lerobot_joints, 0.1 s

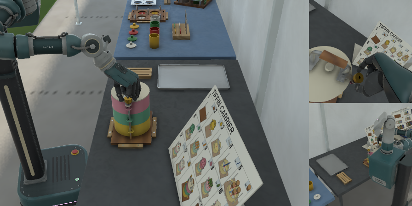R joints 96 110 -103 111 66 -51 34, 383 -534 202, 0 0 -100, 91 -40 -1, 17, tips 9 24 125, 21 68 126, 6 45 69, -10 42 61, -21 41 56. Torso joints 771. Base. Camera 250 -1507 867, 18 80 -58, 97 -23 -1
{"j1.pos": 95.6, "j2.pos": 109.9, "j3.pos": -103.1, "j4.pos": 111.3, "j5.pos": 65.6, "j6.pos": -51.2, "j7.pos": 33.7, "grip.pos": 18, "thumb_x.pos": 8.7, "thumb_y.pos": 24.2, "thumb_z.pos": 124.8, "index_x.pos": 21.1, "index_y.pos": 67.7, "index_z.pos": 125.6, "middle_x.pos": 6.1, "middle_y.pos": 44.9, "middle_z.pos": 69.2, "ring_x.pos": -10.3, "ring_y.pos": 42.3, "ring_z.pos": 61.4, "little_x.pos": -21.4, "little_y.pos": 40.7, "little_z.pos": 55.9, "t1.pos": 771.3, "forward.pos": 0.0, "left.pos": 0.0, "turn_left.pos": 0.0}

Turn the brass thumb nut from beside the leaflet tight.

{"j1.pos": 95.6, "j2.pos": 109.9, "j3.pos": -103.1, "j4.pos": 111.3, "j5.pos": 65.6, "j6.pos": -51.2, "j7.pos": 33.7, "grip.pos": 6, "thumb_x.pos": -2.2, "thumb_y.pos": 32.2, "thumb_z.pos": 124.8, "index_x.pos": 31.1, "index_y.pos": 59.7, "index_z.pos": 125.7, "middle_x.pos": 6.1, "middle_y.pos": 44.8, "middle_z.pos": 68.9, "ring_x.pos": -10.4, "ring_y.pos": 42.2, "ring_z.pos": 61.4, "little_x.pos": -21.7, "little_y.pos": 40.7, "little_z.pos": 55.2, "t1.pos": 771.3, "forward.pos": -0.1, "left.pos": 0.0, "turn_left.pos": 0.0}
